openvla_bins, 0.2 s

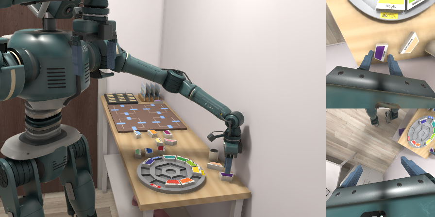R -179 -109 857, -7 95 32, 55 -23 81, 110. L 262 243 1325, -7 95 31, 13 -30 95, 42. Base. Camera 683, 7 -95 -32

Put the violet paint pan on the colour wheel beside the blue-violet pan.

128 128 128 128 128 128 255 128 131 129 128 128 128 98 128 128 128
